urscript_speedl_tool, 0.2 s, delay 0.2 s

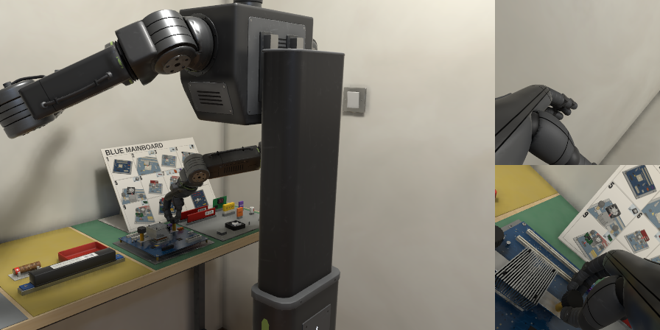R -224 456 1325, 0 100 0, -72 0 69, 20, tips 13 24 104, 20 54 105, 6 57 106, -8 36 47, -18 35 43. L -446 24 1315, 74 -17 65, 67 27 -69, 81, tips 13 10 103, 18 -89 104, 3 -89 105, -11 -90 102, -24 -88 86. Base. Camera 1330, 0 21 98, 100 -2 0

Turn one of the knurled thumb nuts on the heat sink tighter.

speedl(in_tool([0.002, -0.002, -0.001, 0.00, 0.00, -1.53]), a=5) # right
rq_move(166) # right
set_thumb([-0.002, -0.028, 0.001]) # right
set_index([0.002, 0.029, 0.002]) # right
set_middle([-0.002, 0.027, -0.001]) # right
set_ring([0.000, 0.000, 0.000]) # right
set_little([0.000, 0.000, 0.000]) # right
speedl(in_tool([0.000, 0.000, 0.000, 0.00, 0.00, 0.00]), a=5) # left
rq_move(0) # left
set_thumb([0.000, 0.000, 0.000]) # left
set_index([0.000, 0.000, 0.000]) # left
set_middle([0.000, 0.000, 0.000]) # left
set_ring([0.000, 0.000, 0.000]) # left
set_little([0.000, 0.000, 0.000]) # left
set_base([0.000, 0.000, 0.00])
